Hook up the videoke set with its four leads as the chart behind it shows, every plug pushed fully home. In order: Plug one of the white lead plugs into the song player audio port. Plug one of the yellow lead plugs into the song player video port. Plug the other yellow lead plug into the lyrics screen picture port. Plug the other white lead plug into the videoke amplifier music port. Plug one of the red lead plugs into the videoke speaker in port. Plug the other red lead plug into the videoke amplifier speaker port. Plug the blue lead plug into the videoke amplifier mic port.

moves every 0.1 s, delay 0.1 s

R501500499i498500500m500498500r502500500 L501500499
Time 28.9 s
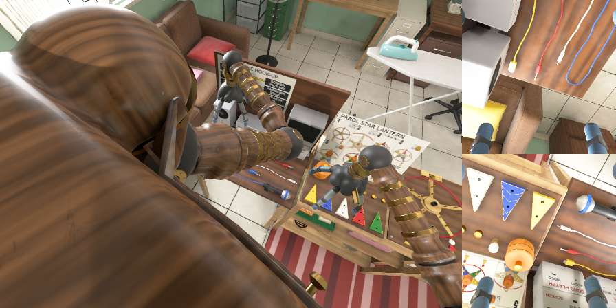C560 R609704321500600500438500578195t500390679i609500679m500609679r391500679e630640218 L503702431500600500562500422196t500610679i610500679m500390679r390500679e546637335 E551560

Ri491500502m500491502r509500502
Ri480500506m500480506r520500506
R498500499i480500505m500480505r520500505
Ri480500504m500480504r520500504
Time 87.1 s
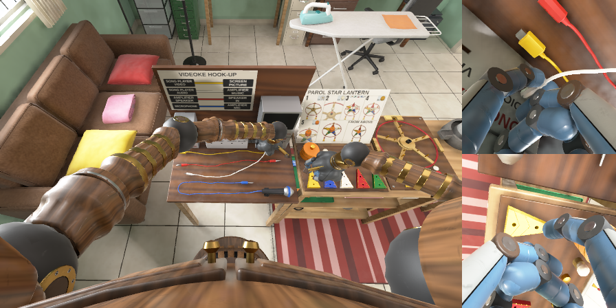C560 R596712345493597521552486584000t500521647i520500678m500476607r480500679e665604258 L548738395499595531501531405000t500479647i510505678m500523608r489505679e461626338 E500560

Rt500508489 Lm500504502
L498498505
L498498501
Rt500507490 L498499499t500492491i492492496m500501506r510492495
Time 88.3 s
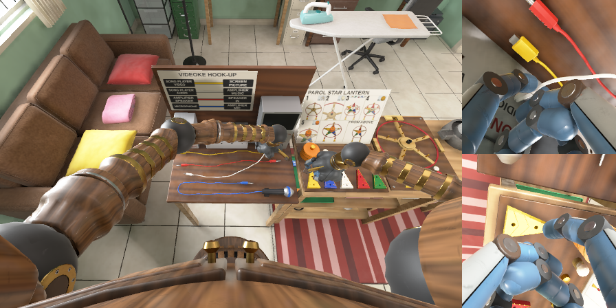C560 R596712345493598521552486584000t500521647i520500678m500476607r480500679e665604257 L548739391499595531501531405000t500479647i510496678m500524607r490495678e459627337 E500560

Lt500493492i508499501r492499501
Li508498501r492498501
Li508499501r492499501
Rt500507491 Lt500492489i505503500m500502505r495503500
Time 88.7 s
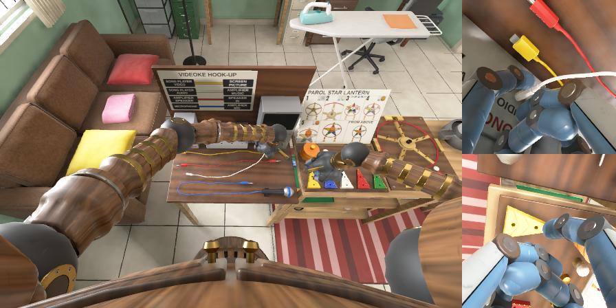C560 R596712345493597521552486584000t500521646i520500678m500476607r480500679e665604257 L548738391499595531501531405000t500480647i518494679m500523608r482494679e459627337 E500560

Rt500507492 Lt500492489i502504500r498505500
Rt500507492 Li500504500r500505500
Rt500507492 Li499503500r501503500
hold
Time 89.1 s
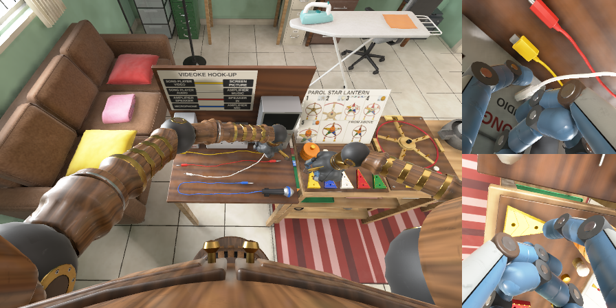C560 R596712345493598521552486584000t500520648i520500678m500476607r480500679e665604257 L548738391499595531501531405000t500479646i521498679m500524607r479499679e459627337 E500560

Rt500508489 Lt500493491
hold
Lt500493491
Rt500507490 Lt500492492
L499496496t500492492
Rt500507491 L500483483e492495504
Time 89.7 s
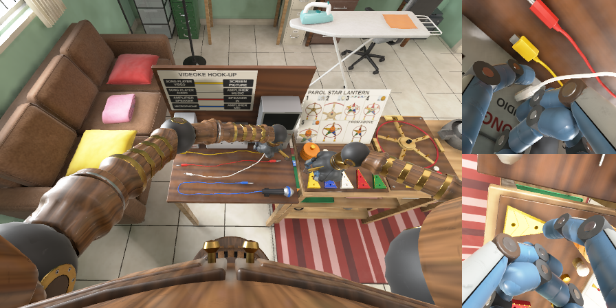C560 R596712345493597521552486584000t500521646i520500678m500476607r480500679e665604257 L548738391499595531501531405000t500480648i520500679m500524608r480500679e459627337 E500560

Rt500507492 L498472469t500492488e482493507
Rt500507492 L490474461t500493489e474497505
L479484462501500500500t500493489e469502502
Rt500508489 L464494478503500500500m500502505e462503500
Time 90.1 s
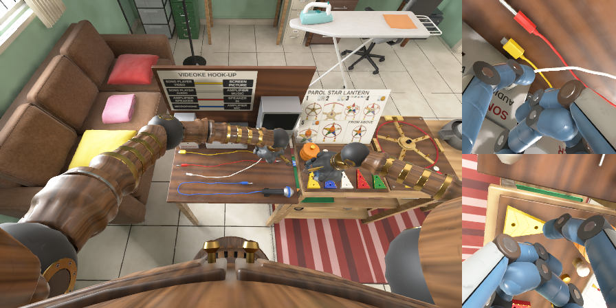C560 R596713345492597521552486584000t500521647i520500678m500476607r480500679e664604257 L545729378500595532501532405000t500479646i520500679m500524607r480500679e450626339 E500560

L452501496504500500500e455502499
L447504506504500499500t500493491e453501497
R496500500500499500500 L446504509504500499500t500493492e453500495
R482500500502492500500t500507491 L446503509504500500500e455498494
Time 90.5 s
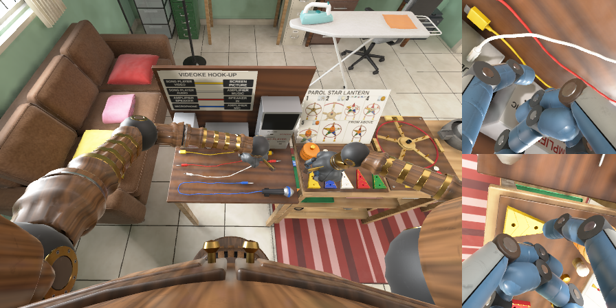C560 R596713345492597521552486584000t500521646i520500678m500476607r480500679e665604258 L522729378501592539501539408000t500480647i520500679m500524607r480500679e424627338 E500560

R468501500503485500500 L447503508504500500500t500492492e456496493
R461501500503482501500t500507492 L447503508504500500500e457495491
R460502500504482501500t500507492 L446504508504500500500t500492489e458495488
R460502500504482501500t500507492 L446504508504500500500e459493487
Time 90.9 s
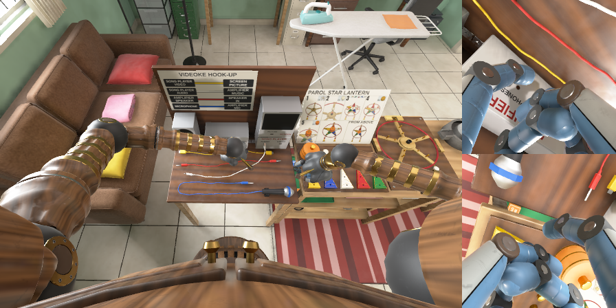C560 R580714346486596523529482594000t500520648i520500678m500476606r480500679e663606266 L499731382502589545501545410000t500479648i520500679m500523608r480500679e404625333 E500560

R460501501504481502500 L447504508505500499500e460492486
R460501501503481503500t500508489 L447504508505500499500e461492484
R461502501503482502500 L447504508504500499500e463492483
R461502501503482502500 L447503509504500499500t500493491e464491482
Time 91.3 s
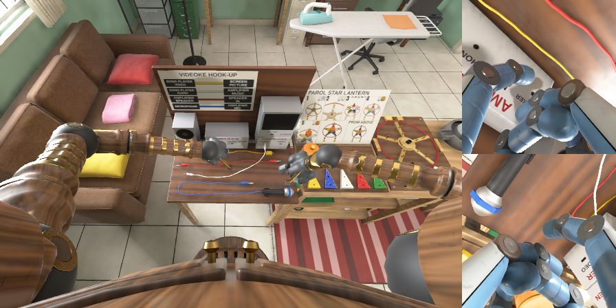C560 R565715346478595523505478597000t500521647i520500678m500476607r480500679e661606275 L479732386503586550501550413000t500479647i520500679m500524607r480500679e390622328 E500560

R460501501503482503500t500507490 L447503508504500499500t500493491e466492480
R461501501502482504500 L447504508505500500500t500493492e469492479
R460502501502482504500t500507491 L450506509505500500500e473494480
R460501502502482503500t500507492 L459513511504500499500e483500484
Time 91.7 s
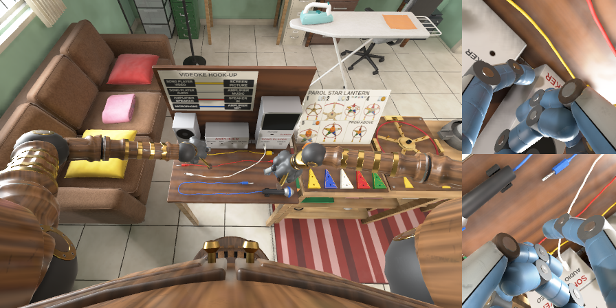C560 R545716347466592518476473593000t500521647i520500678m500476606r480500679e654606293 L453735391504582557502557418000t500480648i520500679m500524608r480500679e371618316 E500560

R461501502502482503500t500507492 L469521514t500492489
R461501502502481504500 L483526515t500492488
R461502502501482504500t500508489 L495528513501500500500t500492489
R461502502501482504500e470489543 L501521508t500493490e514514503
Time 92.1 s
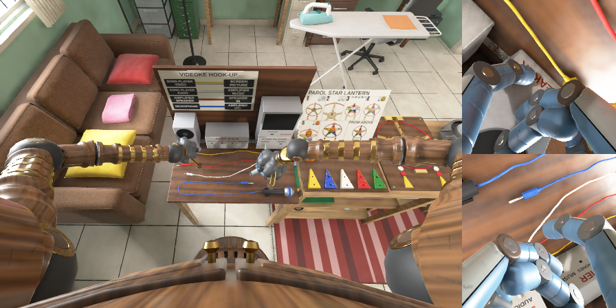C560 R530717348459591511455470584000t500521647i520500678m500476607r480500679e647605306 L445744397505581558502558419000t500479646i520500679m500524607r480500679e371620314 E500560

R461502502501482505500e466486544 L501512502t500493491
R460501502501482505500e463487542 L500504499t500493491
R463501502500483504500t500507491e462489538 Lt500493492
R477500501500489502500e476493523 Lt500493492
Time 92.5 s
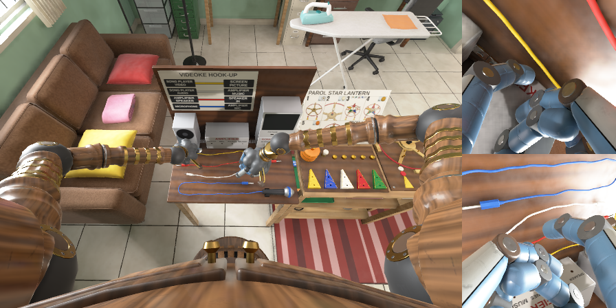C560 R510718349451587498434465566000t500521646i520500678m500476606r480500679e628599328 L445749398504581559502559419000t500480647i520500679m500524607r480500679e375625313 E500560

Rt500507492e491497508 Lt500493492
Rt500507492 Lr500501500
Rt500507492 Lt500492489
hold
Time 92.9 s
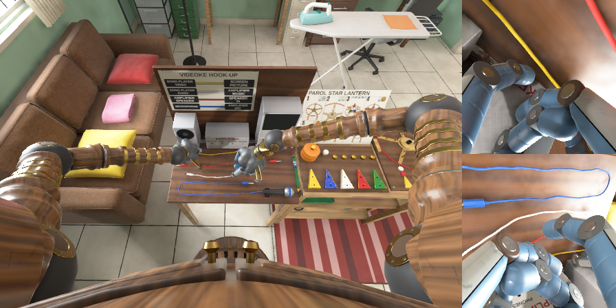C560 R508718349451587496432465564000t500521648i520500678m500476607r480500679e626599330 L445750398505581559502559419000t500480647i520500679m500524607r480500679e375625313 E500560

Rt500508489
R500500499 L501500500
R501500499
Rt500507490 Lt500493491
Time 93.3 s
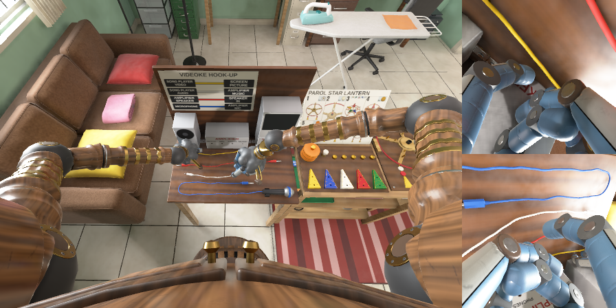C560 R508718349451587496432465564000t500521646i520500678m500476607r480500679e627599329 L445750398505581559502559419000t500479647i520500679m500524607r480500679e375625314 E500560

R501500498t500507490 L501499499t500493491
Rt500507491 Lt500493492
Rt500507492
R500499499t500507492 Lt500492489
L500500499
Rt500507489
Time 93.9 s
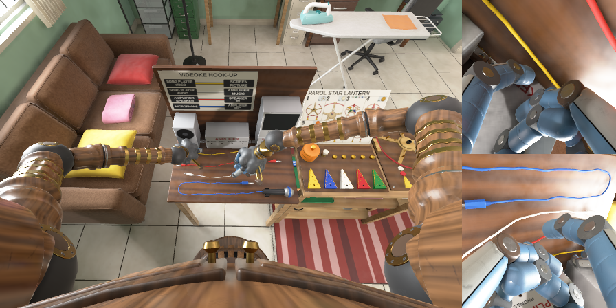C560 R508718349451587496432465564000t500521647i520500678m500476607r480500679e627599329 L445750398505581559502559419000t500479646i520500679m500524607r480500679e375625314 E500560

L500500499
Lt500493491
Rt500507491 Lr500499500
Lt500493492r499499501
Rt500507492 Lt500493492
Rt500507492 L500500499t500493492
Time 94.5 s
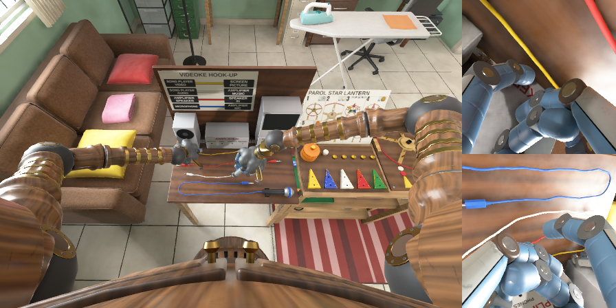C560 R508718349451587496432465564000t500521646i520500678m500476606r480500679e627599329 L445750398505581559502559419000t500480648i520500679m500524607r480499679e375625314 E500560

Rt500507492 Lr500501500
Rt500507492 Lt500492489
Lr499503499
Rt500508489 Lr499504500
Lr498504500
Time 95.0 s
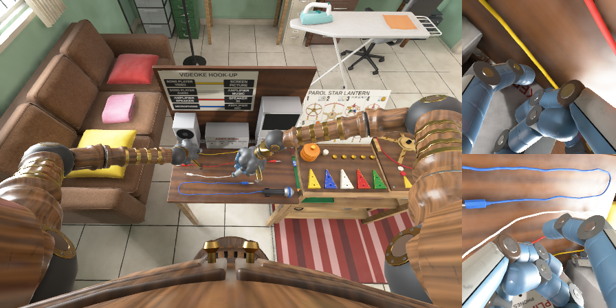C560 R508718349451587496432465564000t500521647i520500678m500476607r480500679e627599329 L445750398504581559502559419000t500479646i520500679m500524607r481500678e375625313 E500560

Rt500507489 L500499494r497503501
Rt500507490 L500499486t500493491r497502502
Rt500507491 L500499479t500493492r496500503
Rt500507492 L500500477t500493492r497499503
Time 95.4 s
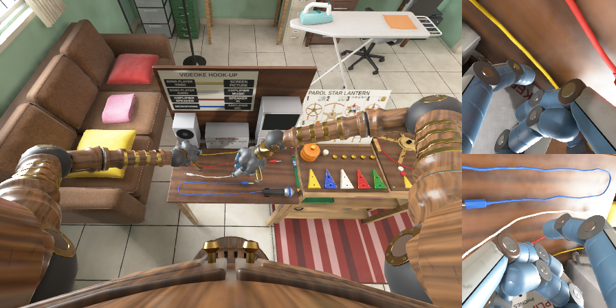C560 R508718349451587496432465564000t500521646i520500678m500476606r480500679e627599329 L445750393504581559502559419000t500479647i520500679m500524607r479501679e373626310 E500560

Rt500507492 L500500477r499499502e494503492
Rt500507492 L500500477t500492489r501500500e494502492
Rt500507492 L500494480499499500500r503502498e494499494
L500484486r505503496e492491499
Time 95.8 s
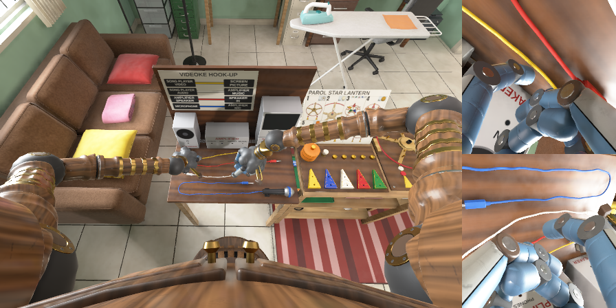C560 R508718349451587496432465564000t500521647i520500678m500476607r480500679e627599329 L445749384504581558502558419000t500479646i520500679m500524607r479499680e369627306 E500560

Rt500508489 L498482492496496500500t500493490r503502498
L496489496491490500500r500500499
Rt500507489 L495495499489487499500t500493491r498499501
Rt500507490 L495497499488487499500
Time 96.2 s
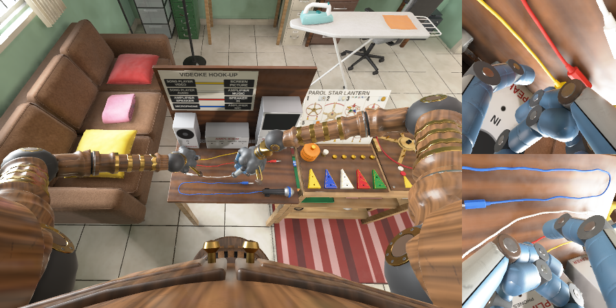C560 R508718349451587496432465564000t500521646i520500678m500476606r480500679e627599330 L443744382498587550513549414000t500479646i520500679m500524607r482501678e368622309 E500560

Rt500507491 L494497499487486499500t500493492
Rt500507492 L494497498487486498500t500493492e508491516
Rt500507492 L493497498488486497500e506492513
Rt500507492 L493497499488486496500t500492489
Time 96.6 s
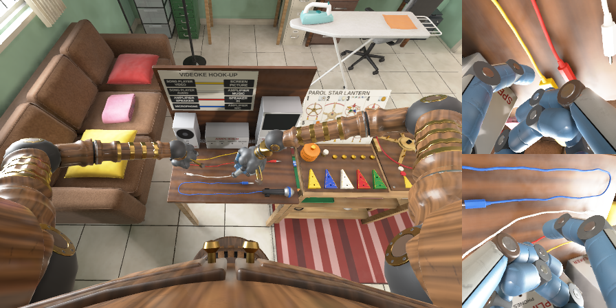C560 R508718349451587496432465564000t500521648i520500678m500476606r480500679e627599329 L440743380493595532534532411000t500479647i520500679m500524607r481500679e370619314 E500560

Rt500507492 L494497499488487495500
L493497499488487495500
Rt500508489 L492498499489486495500t500493490
Rt500507489 L492498498490486494500t500493491
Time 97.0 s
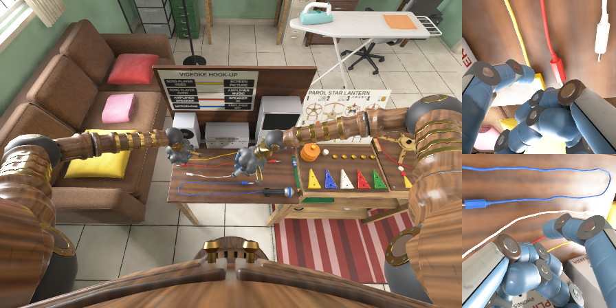C560 R508718349451587496432465564000t500521647i520500678m500476607r480500679e627599329 L437743380496599513554513417000t500479646i520500679m500524607r481500679e371618314 E500560

Rt500507489 L492498499490487493500e501501500
L491498500490487493500t500493492
Rt500507491 L491498501490486492500t500493492
Rt500507492 L491498501491486492500t500493492
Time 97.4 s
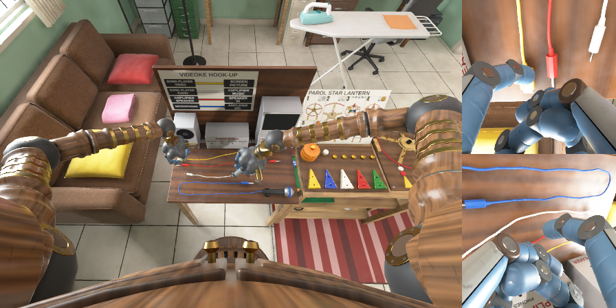C560 R508718349451587496432465564000t500521646i520500678m500476606r480500679e627599329 L434742379506600498570494429000t500480648i520500679m500524607r481500679e370620313 E500560

Rt500507492 L491498502492486491500
Rt500507492 L491499503492487491500t500492489
Rt500507492 L491499503493487491500
L491499503494486490500
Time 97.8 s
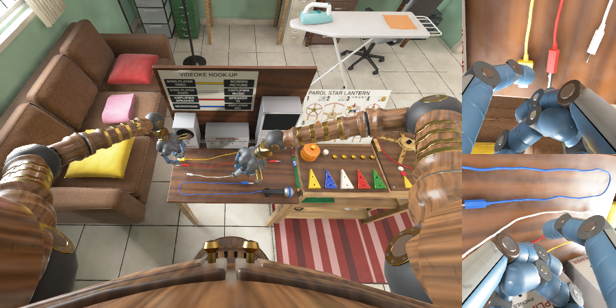C560 R508718349451587496432465564000t500521647i520500678m500476607r480500679e627599329 L430742381521597488581476447000t500479646i520500679m500524607r481500679e370624309 E500560

Rt500507489 L491498503494486489500t500493490e502510493
L491498502494487489500
Rt500507489 L491499503495486489500t500493491
L491499503496486489500t500493492
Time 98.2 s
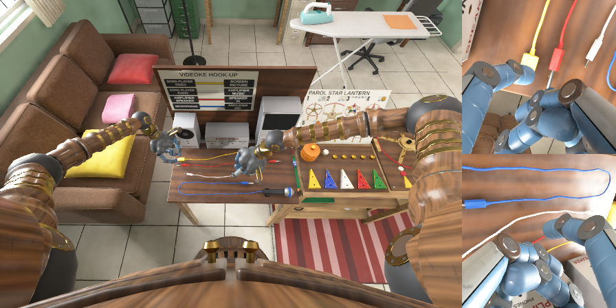C560 R509718349451587496432465564000t500521645i520500678m500476606r480500679e627599329 L427741382540591486585458468000t500479647i520500679m500524606r481500679e369628304 E500560

Rt500507491 L491499501497486489500t500493492
Rt500507492 L491500501497486489500
Rt500507492 L492500501497487488500t500492489
Rt500507492 L492499501498487488500
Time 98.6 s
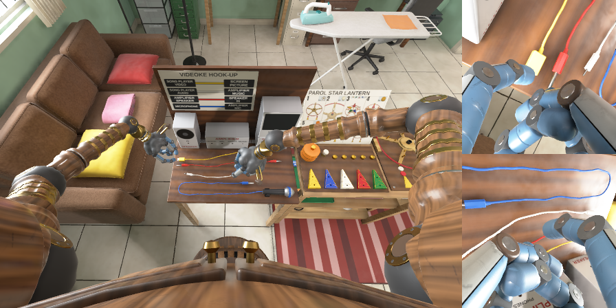C560 R509718349451587496432465564000t500521647i520500678m500476606r480500679e627599329 L424741384555583491582444487000t500479647i520500679m500524607r481500679e370633299 E500560

Rt500507492 L494499501499489491500
hold
Rt500507489 Lt500493491
hold
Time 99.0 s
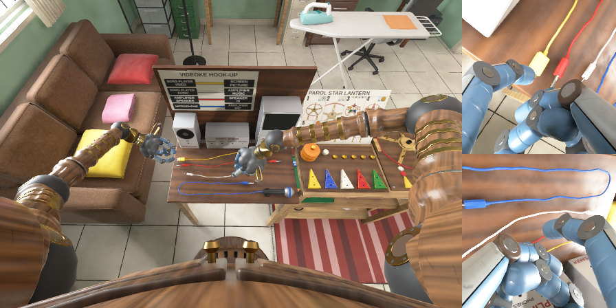C560 R509718349451587496432465564000t500521647i520500678m500476606r480500679e627599329 L422741385565576497576435497000t500479646i520500679m500524606r481500679e371638294 E500560

Lt500493492
Rt500507491 Lt500493492
Lt500493492
Rt500507492 L501498498
Rt500507492 Lt500492489
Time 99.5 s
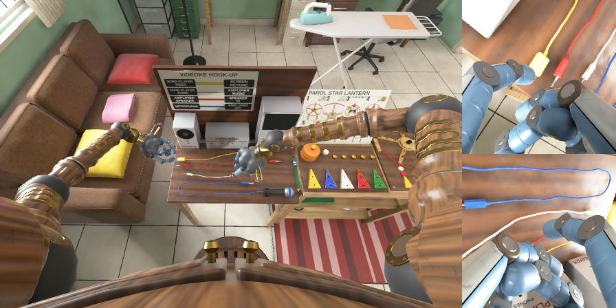C560 R509718349451587496432465564000t500521646i520500678m500476606r480500679e627599329 L422741384564576497576436497000t500479647i520500679m500524607r481500679e371638294 E500560

Rt500507492 Le500497504
Rt500507492
Lt500493490
Rt500507489 L502500499500499500500
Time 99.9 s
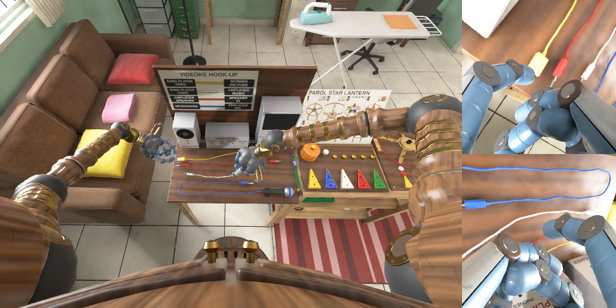C560 R509718349451587496432465564000t500521647i520500678m500476607r480500679e627599329 L422741384564577497576436497000t500479646i520500679m500524607r481500679e370637294 E500560

L509504498500498500500t500493491
L516509498501497500500t500493492
Rt500507491 L516511498501497500500t500493492
L511511498500497500500
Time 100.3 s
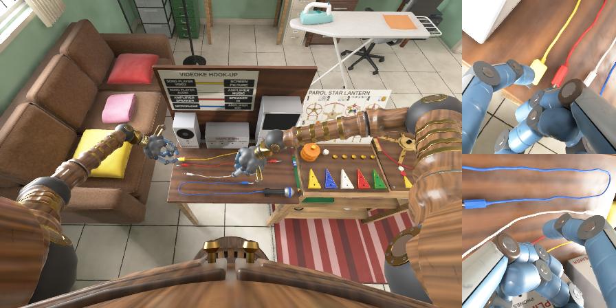C560 R509718349451587496432465564000t500521645i520500678m500476606r480500679e627599329 L427744384565576500576435499000t500479647i520500679m500524607r481500679e372640293 E500560

Rt500507492 L506510498t500492489
Rt500507492 L502508499
Rt500507492 L500504499
Rt500507492
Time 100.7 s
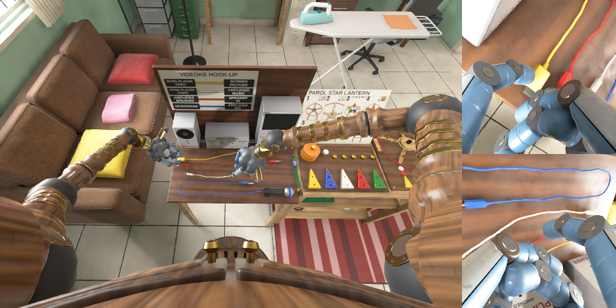C560 R509718349451587496432465564000t500521647i520500678m500476606r480500679e627599329 L428748384565576500576435501000t500479646i520500679m500524607r481500679e375642293 E500560

Lt500493491
Rt500507489
Lt500493492i492500499r508500499
Lt500493492
Rt500507491 Lt500493492i492500499r508500499
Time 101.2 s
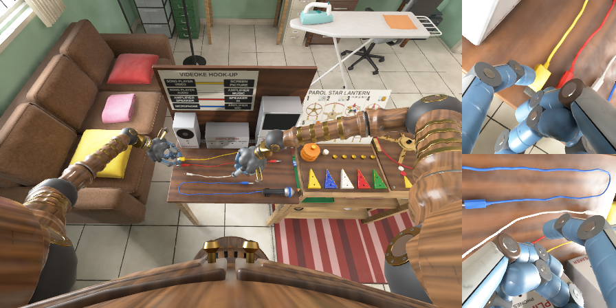C560 R509718349451587496432465564000t500521645i520500678m500476606r480500679e627599329 L428748384565576500576435501000t500479648i517500679m500524606r483500679e375642293 E500560

L501499499i490500497r510500497
Rt500507492 Lt500492489i492500499r509499498
Rt500507492 Li492499498r509499497
Rt500507492 Li490499497r512498495
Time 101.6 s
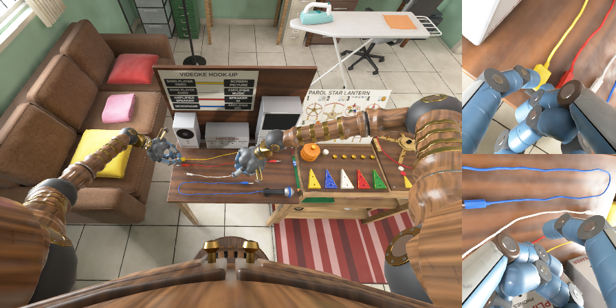C560 R509718349451587496432465564000t500521647i520500678m500476606r480500679e627599330 L428748384565576500576435501000t500479646i512501680m500524607r489501680e375642293 E500560

Rt500507492 Lt500493490i485498492r516497491
Li482497489r518497489
Rt500507489 Lt500493491i483497489r518496489
hold
hold
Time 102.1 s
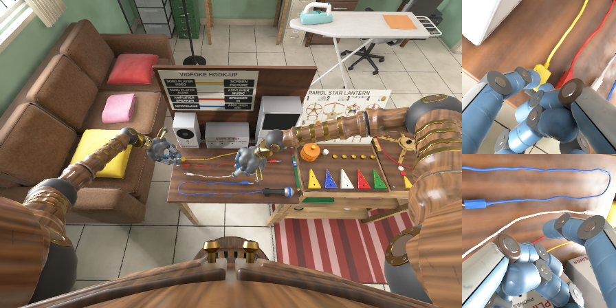C560 R508718350451587496432465564000t500521646i520500678m500476606r480500679e627599330 L428748384565576500576435501000t500479647i511500680m500524606r489500680e374642293 E500560

Rt500507491
R497501499 L501499498
R481507497504498498500t500507492 L498489493500501500500e492494498
R465514494507496496500t500507492 L492478487500503500500
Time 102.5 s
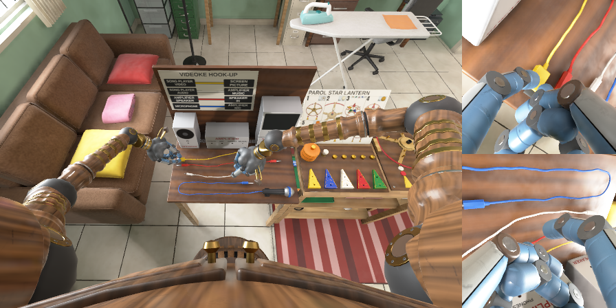C560 R507719350451587497432464564000t500521646i520500678m500476606r480500679e626599330 L428747383565576500576435501000t500479646i511498680m500524607r489498680e374642293 E500560

R457517492508495496500t500507492 L482479475500505500500
R455516492509495496500t500507492 L476487463500507500500
R456516492509495496500e458529508 L474491458500508500500e482494475
R457517493509495497500t500507489e456527507 L475492458500508499500e483492477
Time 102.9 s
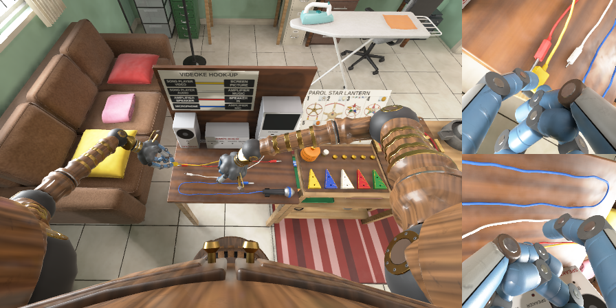C560 R488726347457590503424462553000t500521647i520500678m500476606r480500679e612612333 L420740371564577496577436494000t500479647i511497680m500524606r489497680e365638283 E500560

R457517493510495497500e456527504 L475493459499508499500
R461516494509495497500 L474493458499509500500
R476510496506497498500t500507491 L474492458499509500500
L479492461499509500500
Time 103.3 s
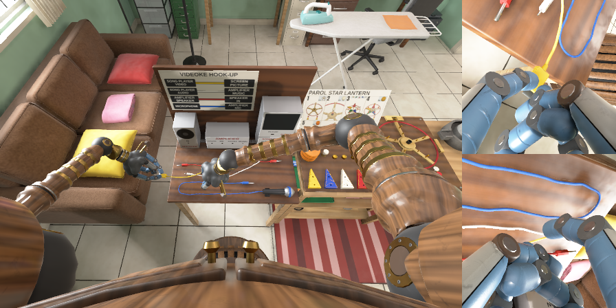C560 R471734345460591511419460542000t500521645i520500678m500476606r480500679e594622336 L408737353563577488575436485000t500479646i511497680m500524607r489497680e357635270 E500560

Rt500507492 L505494476499508499500
Rt500507492 L532496492499508499500e504500513
Rt500507492 L546498505499507500500e508502525
Rt500507492 L548499512499506500500e512505529
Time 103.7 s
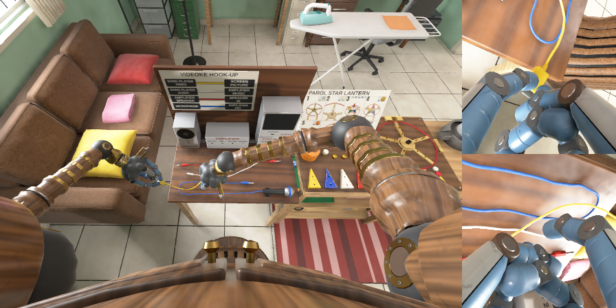C560 R471734346461591512419459542000t500521648i520500678m500476606r480500679e592624336 L416736347561577480573436476000t500479647i511497680m500524606r489496680e356634269 E500560

L549499512499505500500e515508528
Rt500507489 L548499512500504500500e516507528
L548499512501504500500
L548498512501504500500
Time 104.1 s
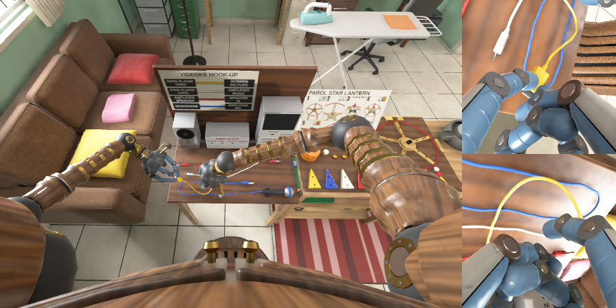C560 R470734345461591512419459542000t500521646i520500678m500476606r480500679e592624335 L434736351560576475571435472000t500479646i511497680m500524607r489496680e360636277 E500560

Rt500507491 L549498512500504500500
L545499511500504500500e522504530
Rt500507492 L527499507
Rt500507492 L509499501
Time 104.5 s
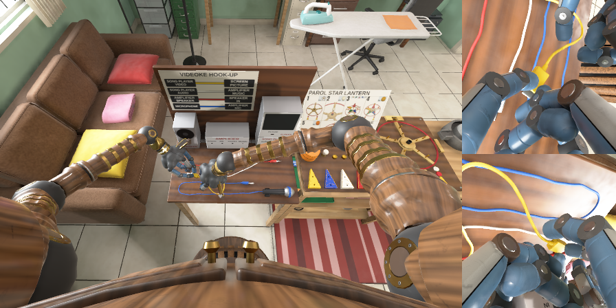C560 R470734345461591512419459542000t500521646i520500678m500476606r480500679e591624335 L454736356558576471569436467000t500479647i511497680m500524606r489496680e370639291 E500560

Rt500507492
Rt500507492
hold
Rt500507489
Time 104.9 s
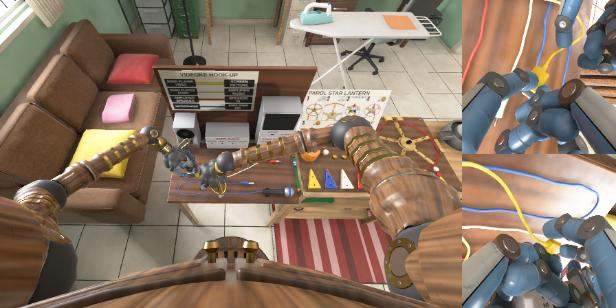C560 R470734345461591512419459542000t500521647i520500678m500476606r480500679e591624336 L455736356558576472569435467000t500479647i511497680m500524607r489496680e370639291 E500560

R502499500 L502500500
R502499500
L501499500
hold
